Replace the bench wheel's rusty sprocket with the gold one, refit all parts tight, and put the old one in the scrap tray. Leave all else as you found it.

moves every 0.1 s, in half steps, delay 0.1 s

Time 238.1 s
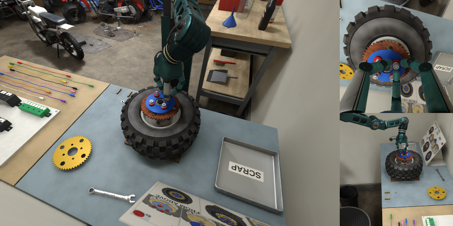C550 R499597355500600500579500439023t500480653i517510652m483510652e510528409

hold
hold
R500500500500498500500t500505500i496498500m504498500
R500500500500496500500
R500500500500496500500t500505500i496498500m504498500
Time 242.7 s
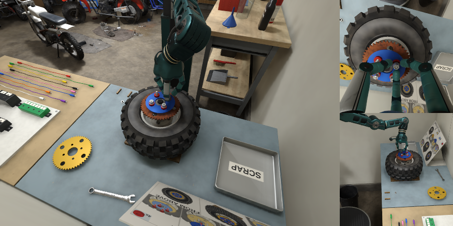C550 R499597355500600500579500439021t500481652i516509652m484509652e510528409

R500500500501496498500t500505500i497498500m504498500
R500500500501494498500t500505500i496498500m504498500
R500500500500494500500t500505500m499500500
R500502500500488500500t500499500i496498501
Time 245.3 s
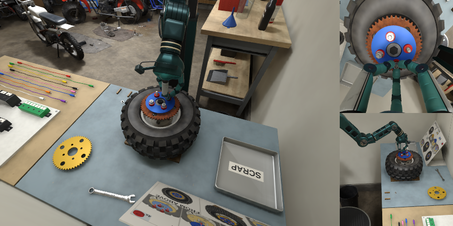C550 R499597354500600500528500596010t500486653i512507652m489506652e505557435

R502502501501566498500t500498499i502501499m499501499
R502502501501592498500t500495499i504503500m495503499
R500500500502604501500t500495500m495503500
R501498498502606501500i503502501
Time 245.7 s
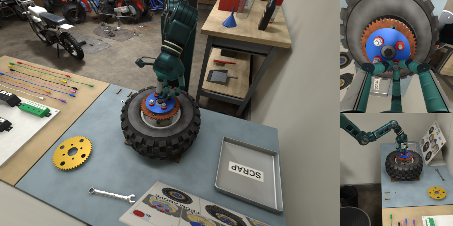C550 R499597355501600500569499573016t500483652i514508651m486508652e508554432

R501500498502606501500i502501501
R501500498502608501500
R500498497499608502500
R498498499499602502500
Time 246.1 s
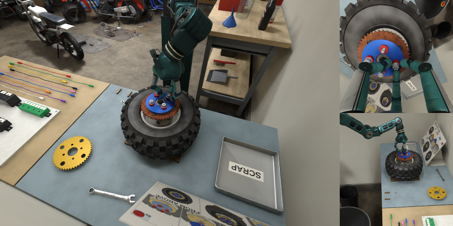C550 R500597355501600500600499499023t500480652i517510652m483510652e511544420

R497498500502576501500
R499498502503550500500
R500500500501528498500
R500500500500514500500
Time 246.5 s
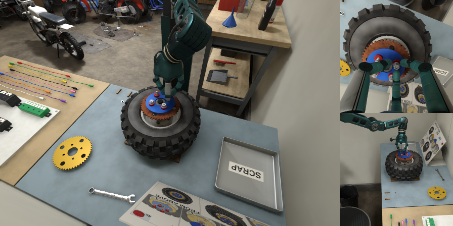C550 R499597355500600500582500443023t500480652i517510652m483510652e510530410

hold
hold
hold
R501500498498498499500t500505500i496498500m504498500
R501500498498496499500
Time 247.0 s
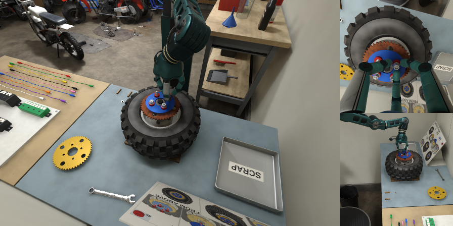C550 R499597355500600500579500438023t500480652i517510652m483510652e510528409

R499500502500496500500t500505500i495497500m504498500
R500500500500496500500t500505500i495497500m504498500
R500500500500496500500t500505500i495497500m504498500
R500500500500494500500t500501500i500500499m504498500
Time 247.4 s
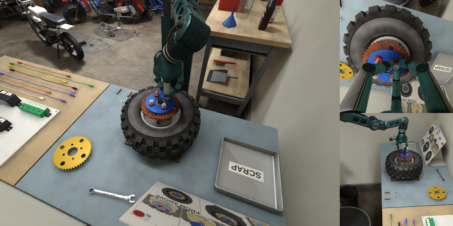C550 R499597355500600500580500441013t500486652i512507653m487508652e510529409

R500500500500486500500t500504498i493496496m505497497
R500500500500476500500t500511494i484491490m514492491
R500502500500448500500t500514492i481489488m517490488
R500500500500422500500i483490489m516491490
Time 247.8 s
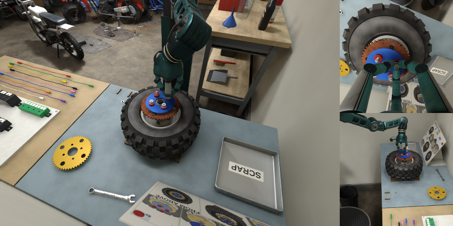C550 R499597355500600500586499450009t500487652i511506652m489507652e510532411

R500498500500410500500t500513493i482490489m516491490
R500500500499408502500t500515492i480488487m518489488
R502500501497408500500t500517491i478487485m520488486
R502500501498408499500t500518490i477486484m521488485
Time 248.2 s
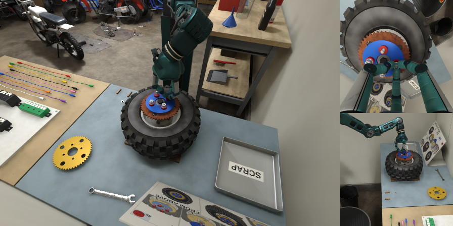C550 R499597355500600500599499512008t500488652i510506652m489506652e511545422

R500500500500408500500
R500500500499412502500i478487484
R502498501499432502500
R500498500500454500500
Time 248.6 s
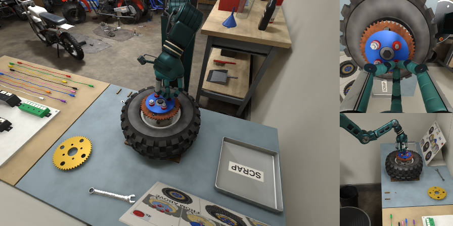C550 R499597355500600500569500573007t500488652i510506652m489506651e508554432

R500500500498472499500
R502500501498486499500t500515492i480488487m518489488
Rt500512494i484490490m515491491
hold
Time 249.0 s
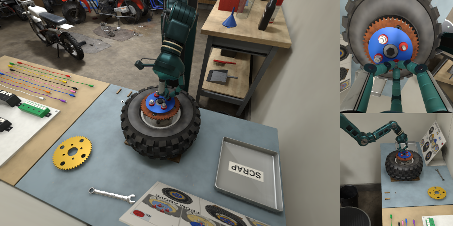C550 R499597355500600500549500587007t500488652i510506652m489506651e507556434

Ri484490490
Rt500513493i484490490m515491491
Rt500510495i488492493m511493494
R500500500500504500500t500503499i496497498m504498498
R500498500500508500500t500499500i501500500m499500500
R502500501500520500500t500499500
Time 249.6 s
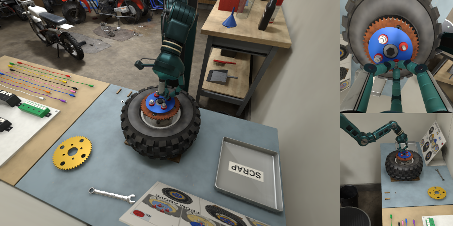C550 R499597355500600500550500587009t500487652i511506652m489506652e507556434

R500500500500536500500t500498499i501501499m499501499
R500500500501558498500t500498499i502501499m498501499
R500500500503578500500t500495500i506503500m495503500
R500500500502588501500
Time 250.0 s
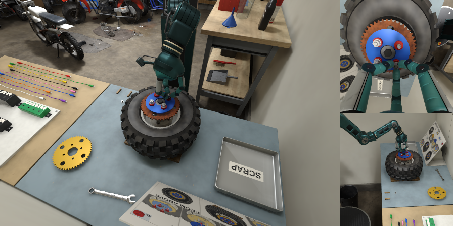C550 R499597355501600500572499570013t500484652i512507652m487507651e508554431

R501498498500590503500
R501500498500590500500m499501501
R500500497500588500500
R498498499502588501500
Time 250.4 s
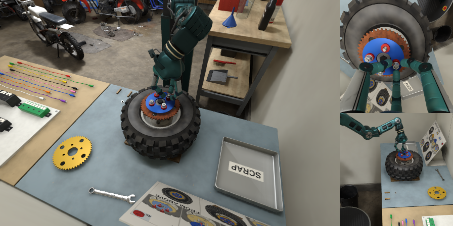C550 R500597355501600500600499509023t500480652i517510652m483510652e511545422

R498498499502586501500
R500498500500568500500
R499498502500546500500
R499500502501528498500
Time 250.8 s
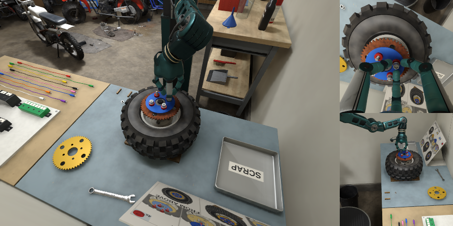C550 R499597354500600500586500450023t500480652i517510652m483510653e511532411

R500500500501514498500
hold
hold
hold
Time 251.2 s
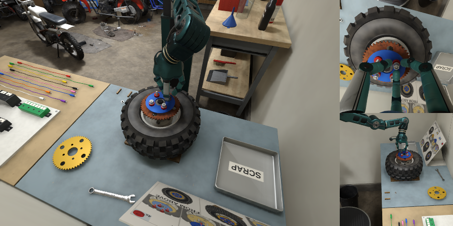C550 R499597355500600500579500438023t500480652i517510652m483510653e510527408

Rt500505500i496498500m505497500
R500500500500496500500
Rt500505500i496498500m505497500
R500500500500496500500t500505500i496497500m505497500
R500500500500494500500t500505500i496498500m501500499
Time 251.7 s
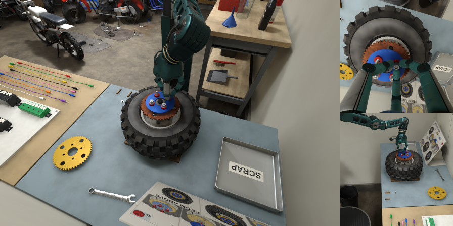C550 R499597355500600500580500440015t500485653i514508652m487508653e510528409

R502500501t500501500i499500500m502499499
R502500501500496500500t500504497i495497497m507496496
R500500500500494500500t500507496i492495495m511494495
R500500500500486500500
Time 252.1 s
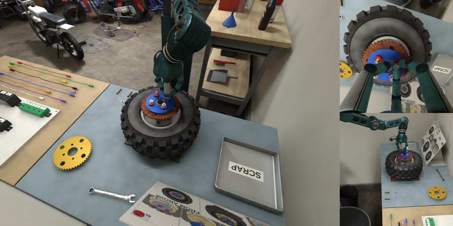C550 R499597355500600500582500443012t500486653i512507653m487507653e510529409

R500500500500474500500
R503500500498442499500t500506497
R503500500498410499500
R502500501499396502500
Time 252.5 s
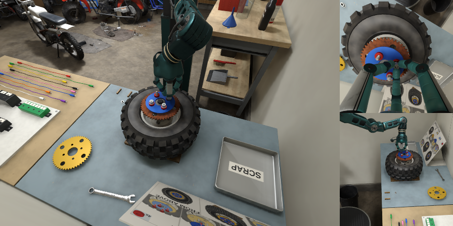C550 R499597354501600500594499465010t500487652i512507652m489506653e511536414

R500500503499392502500t500508496i492496496
R500500503500390500500i491495495m510494494
R499500502498392499500t500509496
R499500502498392499500
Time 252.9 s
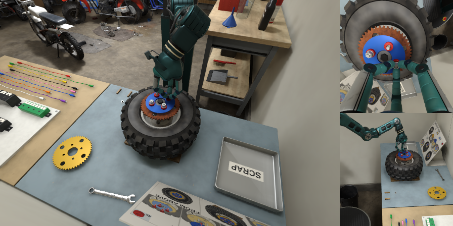C550 R499597354500600501590499543009t500487652i511506652m489506652e510550427

R500498503497396500500m510494494
R500498500497420500500
R500498500498448499500
R500498500500472497500
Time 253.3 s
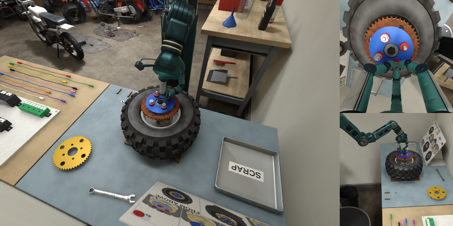C550 R499597355499600500538500593008t500487652i511506652m490506652e506556435

R500496500500486497500t500507496i493495496m508494495
Rt500506497i495496497m506495497
R500498500i495496497m506495496
Ri495496497m506495496
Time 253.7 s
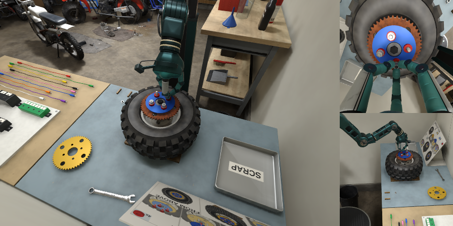C550 R499596355500600500524500597009t500487652i511506652m489506652e505557435

Ri495496497m507495496
hold
Ri494496497m506495497
R500498500i494496497m506495497
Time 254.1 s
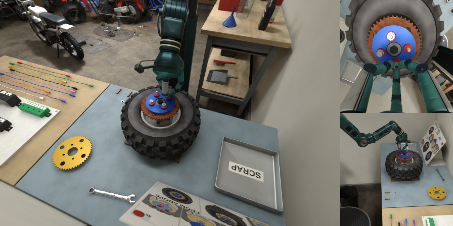C550 R499596355501600500524500597009t500487652i511507652m489506652e505557435

R500484500i495496497m506495496
R499470502i495496497m507495496
R489462507500502500500i495496497m507495496
R476462516502508501500i495495497m506495496
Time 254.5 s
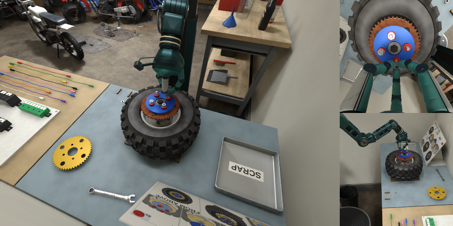C550 R499593355501600500524500597009t500487652i511507652m489506652e505556435

R452476532502520501500i495495497m506495497
R430494548500532500500i495495497m506495497
R418502556500536500500i495495497m506495497
R414502558500536500500t500507496i494495496m508494495
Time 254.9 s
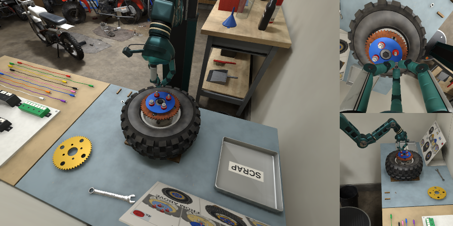C550 R489588361500600499538500592009t500487652i511507652m489506653e502558437

R412502557502536501500t500508496i493494496m509493495
R414502555503536500500t500509496i491493495m510492494
R414502555503536500500i492493495m509493494
R415502556502536501500t500506497i495495497m506495496
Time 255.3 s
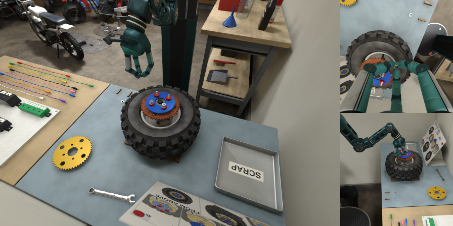C550 R470588374501600500562500578009t500488652i511506652m489506652e496561444

R414504558502536501500i495495497m506495496
R416504555500536500500i495495497m506494496
R423508550500536500500i495495497m506494496
R430514545502536501500i495495497m506494496
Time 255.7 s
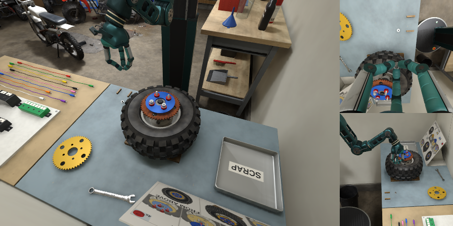C550 R451589386501600500581499558009t500487652i511506652m489506652e490563449

R439522540502536501500i495495497m506494496
R447530534502534501500t500507497i495495497m507494496
R450546534500524503500i495495497m506494497
R452564532500512503500i495495497m506494497
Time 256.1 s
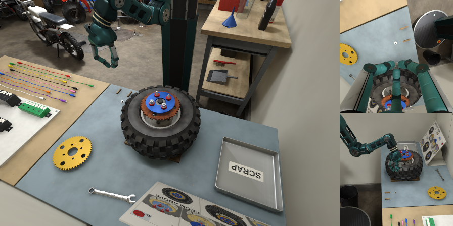C550 R437593396501600500594499534009t500487652i511506652m489506652e486563452

R461582527500506500500i495495497m507494496
R474594518500502500500i494494496m508493495
R488602508t500508496i492493495m509492494
R496602502t500509496i492493495m509492494
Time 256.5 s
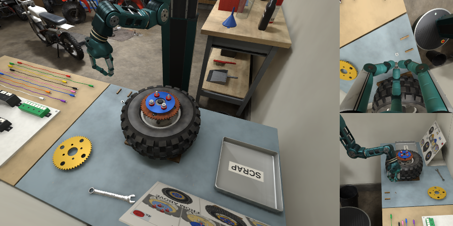C550 R428611402501600500596499528009t500487652i511506652m489506653e485565457

R500602500i492493495m509492494
R503600500i492493495m509492494
R501584498i492493495m509492494
R501566498i492493495m509492494
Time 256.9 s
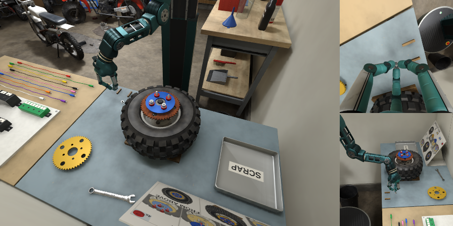C550 R428634402501600501596499528008t500488652i511506652m489506652e485565457

R501550498i492493495m509492494
R501538498i492493495m509492494
R501528498t500508496i494494496m507493496
R500522500t500507497i496495498m505494497
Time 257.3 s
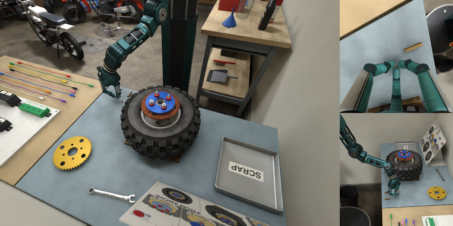C550 R428646402501600500596499528008t500488652i511506652m489506652e483563454

R500514500i496495498m505494497
R500506500i496495497m506494496
R500502500i495495497m506494497
Ri495495497m506494497
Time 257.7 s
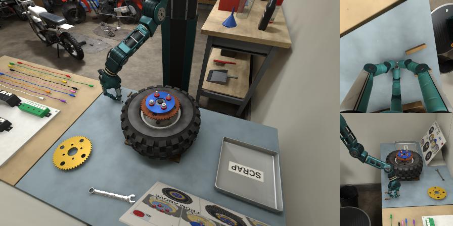C550 R428649402501600500596500528009t500488652i512507652m489506652e482562453

Rt500507496i494494496m506494496
R500502500t500508496i493494496m507493495
Rt500506497i495495497m506494497
R500502500t500502499i498498499m502498499
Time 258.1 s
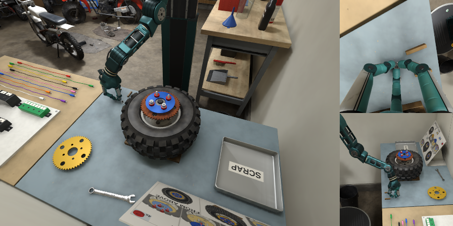C550 R428649402500600500596500528009t500488652i511507652m489506652e482562453

R500504500t500499500i501500500m499500500
R500502500t500499500i501501500m499501500
R500500500t500498500i502501500m498501500
R500488500t500497500i502501500m497501500
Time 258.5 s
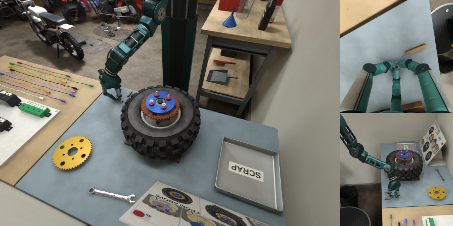C550 R428649402500600500596500528011t500486652i513507652m488507652e482562453

R500470500t500494500i505503500m494504500
R500452500i504502500
R502438501
R500420500m499501500
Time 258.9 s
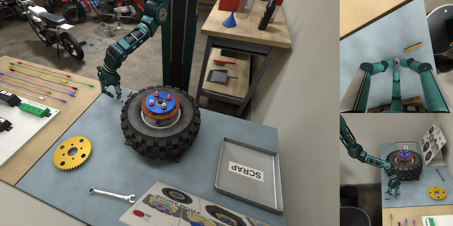C550 R428643402500600500596500528022t500481652i517510652m484509652e484564456

R500406500
R498400499
R500400500
R504398495
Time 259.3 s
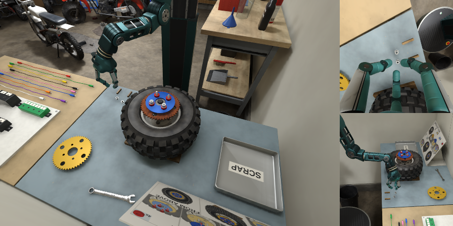C550 R428623402500600499596500528024t500480652i518510652m482510652e486565459

R512400489
R524406478
R537414469501502498500
R550430456501514498500
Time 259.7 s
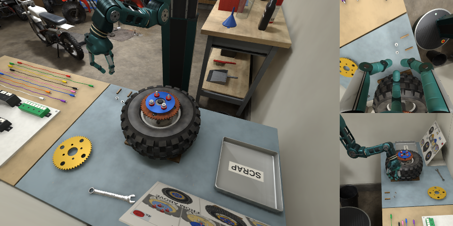C550 R431601400500600499596500528024t500480652i518510652m482510652e485564455

R564446447501526498500
R573466439500528500500
R577482437500528500500
R580492437501526498500
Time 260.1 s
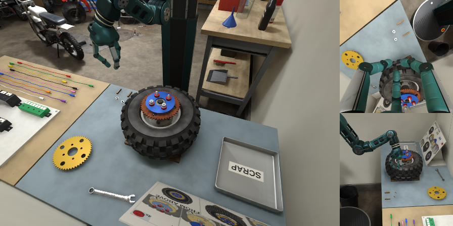C550 R444589389500600499599500513024t500480652i518510652m482510652e488560445

R579498436501524498500
R579502436500524500500
R579502436500524500500
R579500436501522498500
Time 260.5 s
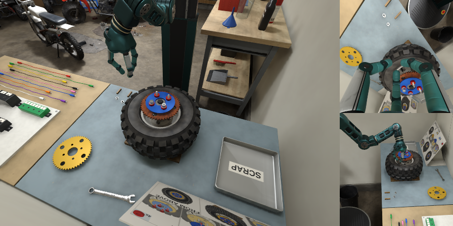C550 R462588374500600500600500493024t500480652i518510652m482510652e494554433

R577500437501522498500
R571500445500520500500
R561500453498518499500
R544500467498512499500
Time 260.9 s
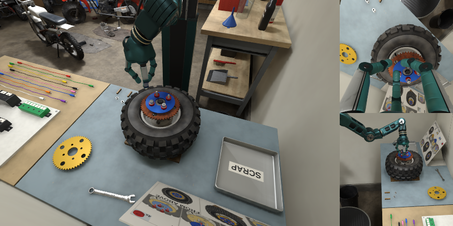C550 R479589361500600501597500477024t500480652i518510652m482510652e501545421

R525500480500508500500
R512500489
R505500494498502499500
hold
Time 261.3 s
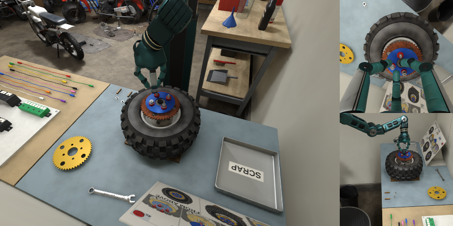C550 R486589356500600501595500470024t500480652i518510652m482510652e504538416

hold
hold
B504500500
B514500500
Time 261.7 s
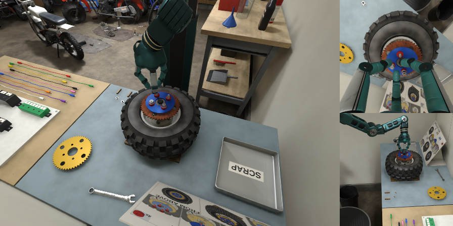C550 R486589355500600500595500469024t500480652i518510652m482510652e504538415

B522500500
B521500500
hold
hold
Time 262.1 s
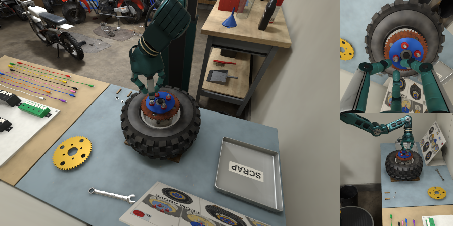C550 R484589346500600500595500469024t500480652i518510652m482510652e503538408

hold
hold
hold
hold
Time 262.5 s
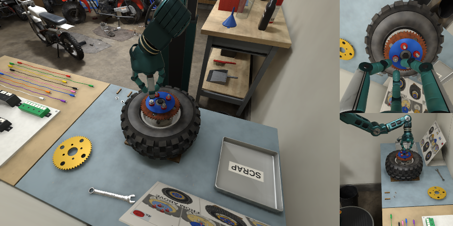C550 R484588349500600499595500469024t500480652i518510652m482510652e502538408

R498506490
hold
hold
hold
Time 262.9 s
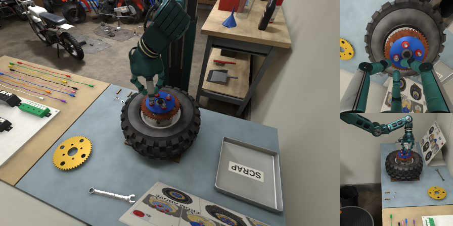C550 R484589347500600500595500469024t500480652i518510652m482510652e502538408

hold
hold
hold
hold
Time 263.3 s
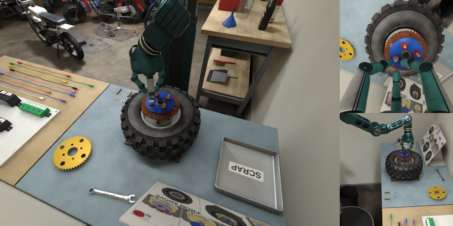C550 R484589348500600500595500469024t500480652i518510652m482510652e502538408

hold
hold
hold
hold
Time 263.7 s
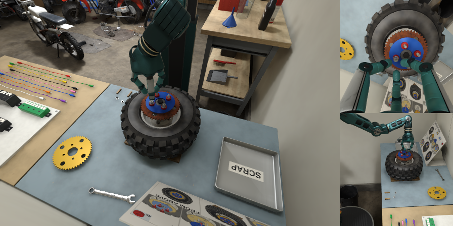C550 R484589348500600500595500469024t500480652i518510652m482510652e502538408

R498512499
R498524499500498500500
R500532500500496500500
R500534500
